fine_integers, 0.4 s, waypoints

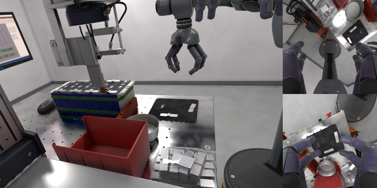R 461 -257 168, -1 0 -100, -37 93 0, 70, tips 22 -51 176, 22 38 166, -22 38 166, -22 -38 166. L 535 17 391, 0 0 -100, 0 -100 0, 151, tips 22 88 176, 22 -88 176, -22 -88 176, -22 88 176. Camera 917 323 415, -34 -84 -42, -89 43 -13
46084,-25719,16777,5971,-30772,-8,7045,2211,-5147,17602,2211,3819,16632,-2211,3819,16632,-2211,-3819,16631,53460,1655,39079,-31409,-30,3,15130,2211,8760,17589,2211,-8761,17589,-2211,-8763,17588,-2211,8767,17586

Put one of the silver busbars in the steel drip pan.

46459,-22559,10927,8022,-30367,1,3824,2211,-3211,15694,2211,2350,15594,-2211,2350,15594,-2211,-2352,15593,53467,1662,39111,-31417,-23,10,15130,2211,8760,17589,2211,-8761,17589,-2211,-8763,17588,-2211,8767,17586
